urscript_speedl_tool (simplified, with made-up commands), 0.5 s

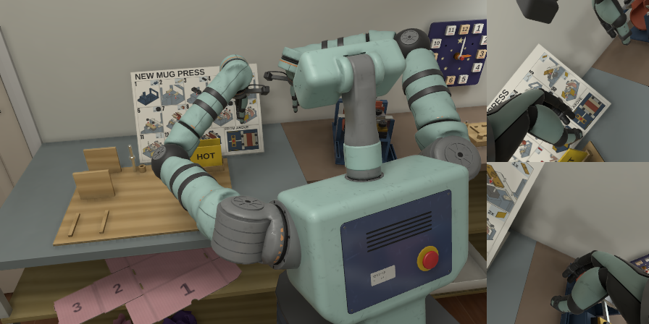R 156 514 1114, 0 100 0, 41 0 91, 33, tips 12 16 104, 18 62 105, 4 63 105. L -22 515 1044, 0 100 0, 4 0 -100, 18, tips 13 -24 105, 18 -54 105, 3 -55 105. Base. Camera 688, -2 54 84, 100 3 0

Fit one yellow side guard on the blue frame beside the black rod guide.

right: speedl(in_tool([0.001, -0.001, 0.000, 0.00, 0.00, 0.00]), a=5)
right: rq_move(147)
right: set_thumb([0.000, 0.000, 0.000])
right: set_index([0.000, 0.000, 0.000])
right: set_middle([0.000, 0.000, 0.000])
left: speedl(in_tool([-0.001, 0.001, 0.000, 0.00, 0.00, 0.00]), a=5)
left: rq_move(201)
left: set_thumb([0.000, 0.000, 0.000])
left: set_index([0.000, 0.000, 0.000])
left: set_middle([0.000, 0.000, 0.000])
set_base([-0.001, 0.265, -0.009])
